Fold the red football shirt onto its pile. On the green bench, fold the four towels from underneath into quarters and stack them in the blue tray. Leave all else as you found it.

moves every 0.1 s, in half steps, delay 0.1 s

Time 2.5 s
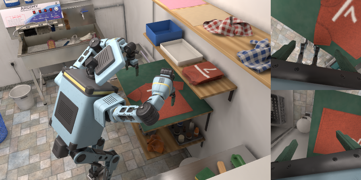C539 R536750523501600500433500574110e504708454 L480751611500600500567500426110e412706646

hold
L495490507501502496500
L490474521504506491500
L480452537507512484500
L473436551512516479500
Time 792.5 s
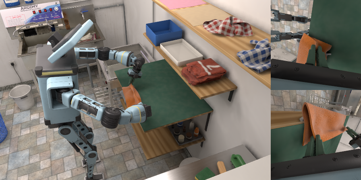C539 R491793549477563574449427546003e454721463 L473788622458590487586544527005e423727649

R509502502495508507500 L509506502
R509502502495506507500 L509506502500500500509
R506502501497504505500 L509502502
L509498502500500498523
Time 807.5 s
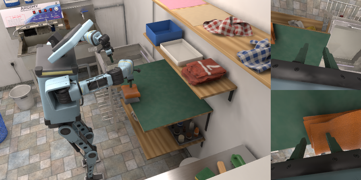C539 R472787616498600505530505405056e457709542 L434759671517598506470500595042e358713706

R493502516
R494502520
R494500520
R494498520
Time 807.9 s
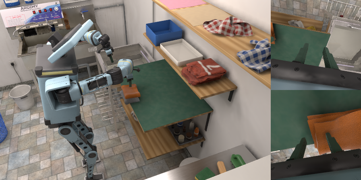C539 R471788620498600505530505405056e455710545 L434759671517598506470500595042e358713706

R494500520
R492500520
R494498518
R496488511
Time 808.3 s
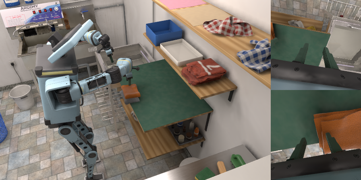C539 R469787624498600505530505405056e452712549 L434759671517598506470500595042e358713706

R499478504
R500462500
R500456498
R500468500
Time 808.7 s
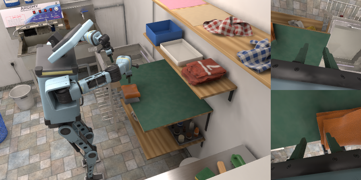C539 R469781625498600505530505405056e452709550 L434759671517598506470500595042e358713706

hold
R500500500
hold
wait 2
R503488485
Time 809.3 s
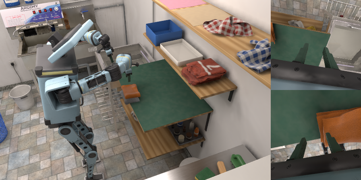C539 R469779625498600505530505405056e452707549 L434759671517598506470500595042e358713706

R507472466498500498500
R512452446496500499500
R513442431494500499500
R513440421494500499500
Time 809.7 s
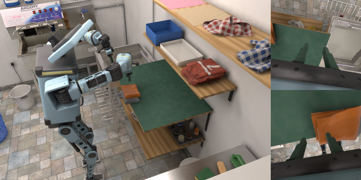C539 R470773618499600503530504405056e456702543 L434759671517598506470500595042e358713706

R512448417496500499500
R511460413499500494500
R510470410500500492500
R508478406502500491500e511462403
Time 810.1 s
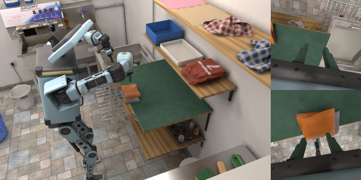C539 R473762601502600501530500405056e461692525 L434759671517598506470500595042e358713706

R507484402502500491500
R505486403502500491500
R505486403502500491500
R507486402502500491500
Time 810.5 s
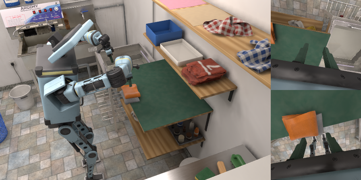C539 R474758580509600503530500405056e463685504 L434759671517598506470500595042e358713706

R507488402502500491500
R505486403502500489500e473490399
R505486403502500489500e467494399
R507486402502500491500e463504398
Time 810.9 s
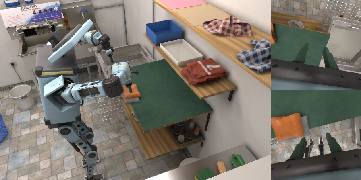C539 R475755559517598505530500405056e459683481 L434759671517598506470500595042e358713706

R505490405502500491500e459514401
R505488421502500491500e459510419
R504490444
R502498473500500498500
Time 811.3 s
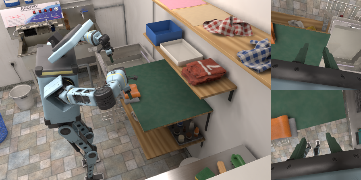C539 R476752539524597508530500405056e449684460 L434759671517598506470500595042e358713706

hold
R500500500
hold
hold
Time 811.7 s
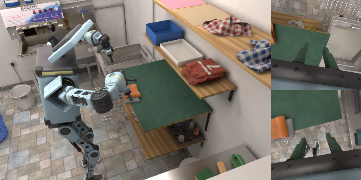C539 R477751535525597508530500405056e447685457 L434759671517598506470500595042e358713706

B500497500
B500492500
B500486500
B500480500
B500475500
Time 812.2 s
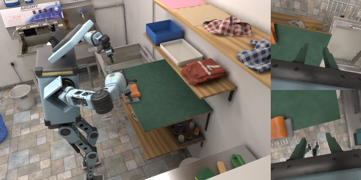C539 R477751533525597508530500405056e448685454 L435759669517598506470500595042e359713703

B500471500
B500468500
R500500500 B500466500
B500465500
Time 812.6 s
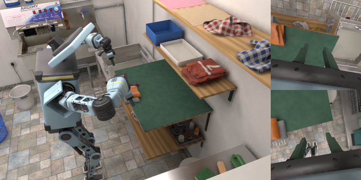C539 R481751521525597508530500405056e452685442 L439759657517598506470500595042e363713692

B500464500
B500464500
B500466500
B500469500
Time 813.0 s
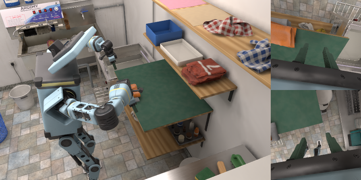C539 R486751506525597508530500405056e457685427 L443759642517598506470500595042e367713677

B500473500
B500477500
B500481500
B500486500
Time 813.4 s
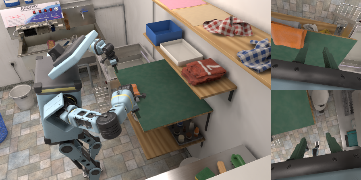C539 R489751494525597508530500405056e460685416 L447759630517598506470499595042e371713665

B500492500
hold
hold
hold
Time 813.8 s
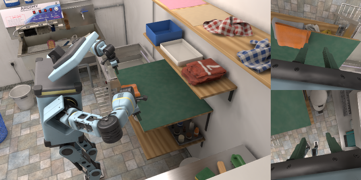C539 R491751490525597508530500405056e461685412 L448759626517598506470499595042e372713661

L500502498
L502504491498502500500
L503510485494504499500
L503516477489506498500
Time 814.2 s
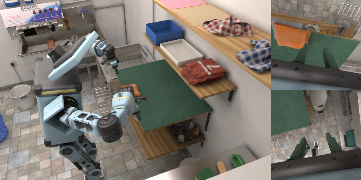C539 R490751491525597508530500405056e461685412 L448760626517598505471500596042e372713662

L501520469485506497500
L503524458483508496500
L503528450478510495500
L503530442474510496500e498508500
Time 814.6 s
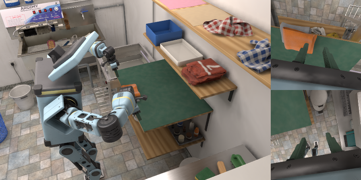C539 R490751491525597508530500405056e461685412 L449764619519598494475510596042e372715661

L500530436472510494500e496508501
L499530431468508493500e496512499
L497528425466508493500e494516499
L497524421463506492500e493518497
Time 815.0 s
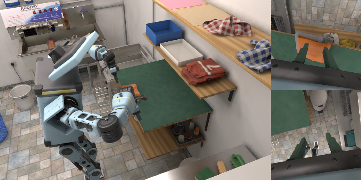C539 R490751491525597508530500405056e462685412 L449771606522594473483531594042e372718661

L496520419459504491500e491520498
L494514419457500489500e489522498
L495510423457496489500e490520500
L496504427457492489500e489520498
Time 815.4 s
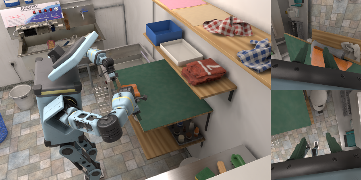C539 R490751491525597508530500405056e461685412 L448775588527580446489558581042e370722661

L500496434457488489500e489520496
L501494442457484491500e485520499
L502496452457480491500e487522497
L504494464459474493500e485522497
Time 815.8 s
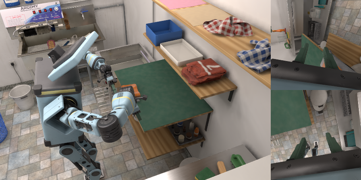C539 R490751491525597508530500405056e461685412 L448775574538557427488581557042e368726660

L507494478464470494500e485520497
L508498488468468495500e485520497
L508500498472464496500e485518497
L508506508475462497500e485518495
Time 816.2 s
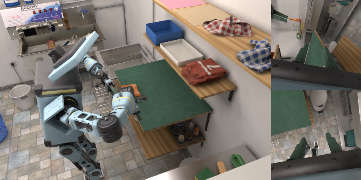C539 R490751491525597508530500405056e462685412 L449775568556534424483594530042e365731660

L507516521478460501500
L501518524480460502500
L499522531487460505500
L496528536491462506500
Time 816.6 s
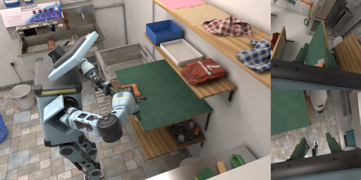C539 R490751491525597508530500405056e461685412 L450777572576523439477597508042e362735659

L490532539494464508500
L486532538495466507500
L484532536498468509500
L483530535500472510500
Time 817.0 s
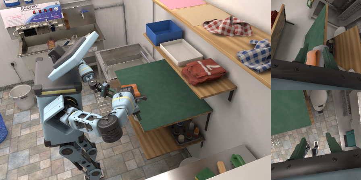C539 R490751491525597508530500405056e461685412 L448784580588524460472596496042e359737658

L480528531502474510500
L482526529502478508500
L483522524501482506500
L486518520501486506500
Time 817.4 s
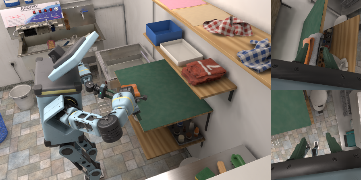C539 R490751491525597508530500405056e461685412 L444790587593531478467594491042e356739657

L489512513501490506500
L492508508501494504500
hold
hold
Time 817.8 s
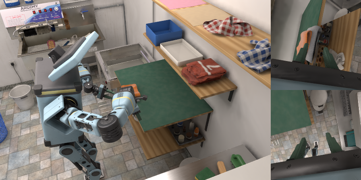C539 R490751491525597508530500405056e461685412 L441793590593534486464593489042e355739657

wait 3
L502500498
hold
hold
L502500502500498500511
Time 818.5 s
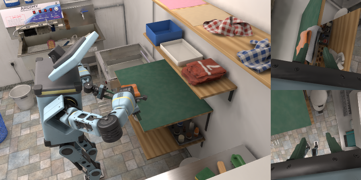C539 R490751491525597508530500405056e461685412 L441793590593534486464593489042e355740657

L509504504502498498500
L518508506503496495522e518510496
L531510509504494491500
L540510512506492488517
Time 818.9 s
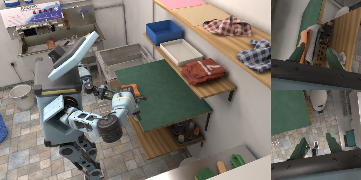C539 R490751491525597508530500405056e461685412 L443794590594533488466593489067e357741656

L542510513506492490500
L542508515505494493500
L544506515503494493500
L546502512503496495500
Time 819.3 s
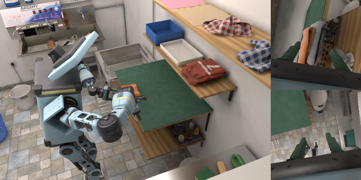C539 R490751491525597508530500405056e461685412 L452796593596526494473596492084e362746654

L544500513503496497500
L544498513
L535498511502498498500e524502497
L524498507
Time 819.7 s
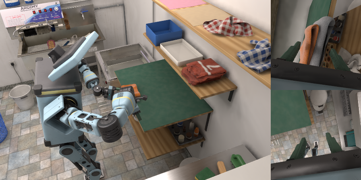C539 R490751491525597508530500405056e461685412 L462796596597524497476597493084e367748652

L511500504500498500500
L504498501
hold
hold
